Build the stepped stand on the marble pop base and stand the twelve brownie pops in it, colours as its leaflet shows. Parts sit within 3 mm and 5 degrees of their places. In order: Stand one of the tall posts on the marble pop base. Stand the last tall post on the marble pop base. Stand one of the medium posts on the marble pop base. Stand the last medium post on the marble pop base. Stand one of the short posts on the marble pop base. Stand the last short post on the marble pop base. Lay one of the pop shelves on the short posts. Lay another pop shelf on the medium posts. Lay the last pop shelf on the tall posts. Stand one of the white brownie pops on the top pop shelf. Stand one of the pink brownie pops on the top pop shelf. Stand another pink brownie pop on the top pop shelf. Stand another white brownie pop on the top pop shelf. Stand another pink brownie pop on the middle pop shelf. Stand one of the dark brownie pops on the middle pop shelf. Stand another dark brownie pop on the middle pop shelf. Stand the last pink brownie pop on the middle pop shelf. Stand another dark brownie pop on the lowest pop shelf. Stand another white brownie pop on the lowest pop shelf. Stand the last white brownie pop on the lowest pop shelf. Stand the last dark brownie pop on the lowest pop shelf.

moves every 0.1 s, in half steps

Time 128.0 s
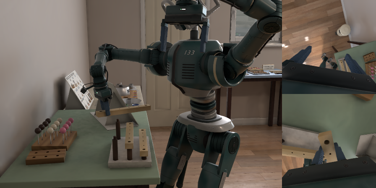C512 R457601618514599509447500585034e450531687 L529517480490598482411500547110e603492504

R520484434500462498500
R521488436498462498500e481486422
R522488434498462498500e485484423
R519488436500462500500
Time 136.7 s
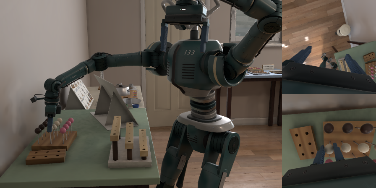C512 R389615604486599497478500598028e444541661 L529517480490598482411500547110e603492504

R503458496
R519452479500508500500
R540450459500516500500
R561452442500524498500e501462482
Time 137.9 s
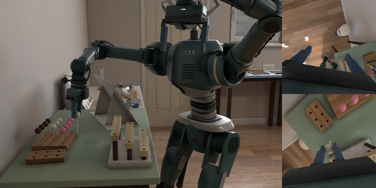C512 R431590574487599503533502594028e445525647 L529517480490598482412500547110e603492504

R607464471496534497500e510470475
R608464479496534499500
R609464483498534500500
R607470487498532498500
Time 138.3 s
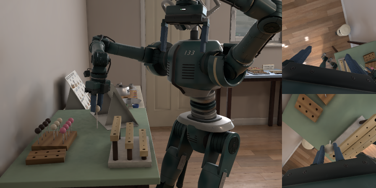C512 R451584570487599503552504585028e447518642 L529517480490598482411500547110e602492504

R603478488498530498500
R582494492500524500500
R553512495500516500500
R525514497500510498500
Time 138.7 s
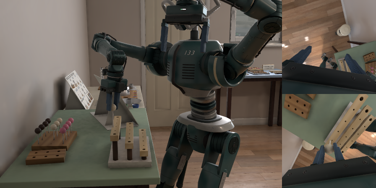C512 R469583569488599505567504574028e450516636 L529517480490598482411500547110e603492504

R508506499
hold
R500500500
R500502500500498500496
R504506503500500500509
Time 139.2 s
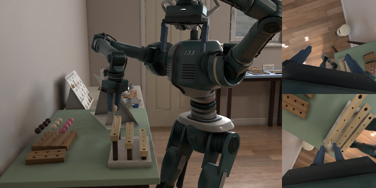C512 R469583569489599505567504574028e450516636 L529517480490598482412500547110e603492504

R507510505
R505514505
R501516504
R498516502500500500509
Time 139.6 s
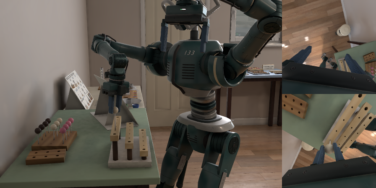C512 R470585569489599506568504573028e449517636 L529517480490598482411500547110e603492504

R498514500
R500508500500500500509
hold
hold
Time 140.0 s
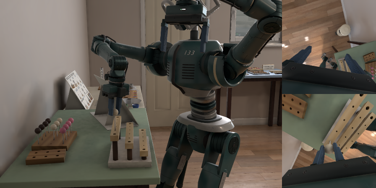C512 R470588570489599506568504573029e449518636 L529517480490598482411500547110e603492504

hold
R502504500
R502510502498500500500
R502514502
R502514502498500500509
